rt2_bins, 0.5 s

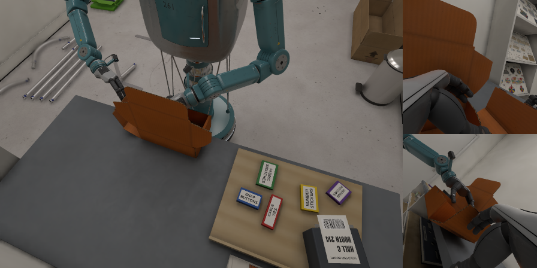R 401 -166 811, 34 53 -78, 42 66 63, 70, tips 15 4 124, 21 89 126, 4 90 125. L 451 -3 859, 6 -84 -54, -96 9 -26, 60, tips 16 -9 124, 21 -84 126, 3 -84 125. Base. Camera 855 351 1499, -49 -20 -85, -34 94 -3

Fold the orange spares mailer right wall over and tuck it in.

0 128 128 127 128 128 128 69 128 128 128 128 128 128 128 128 128 127 156 130 175 104 78 96 128 127 128 128 128 128 129 128 128 128 128 128
